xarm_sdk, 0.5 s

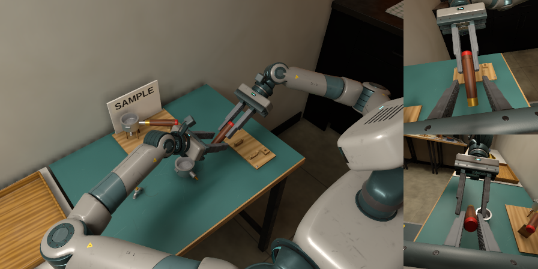R 560 -115 163, 0 87 -50, 100 0 0, 27. L 560 -78 144, 0 -84 -55, -100 0 0, 56. Base. Camera -2 429 971, 54 -43 -72, -63 -77 -2
right.set_servo_cartesian([560.3, -115.0, 163.1, 179.7, -60.0, 90.5])
right.set_gripper_position(178)
left.set_servo_cartesian([559.7, -78.1, 144.1, -179.9, -56.7, -89.8])
left.set_gripper_position(374)
base.move(0.0, 0.0, 0.0)

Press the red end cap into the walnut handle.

right.set_servo_cartesian([555.5, -185.4, 204.2, 154.0, -42.4, 121.2])
right.set_gripper_position(3)
left.set_servo_cartesian([574.0, -30.3, 144.4, -161.0, -39.7, -118.6])
left.set_gripper_position(612)
base.move(0.0, 0.1, 0.0)
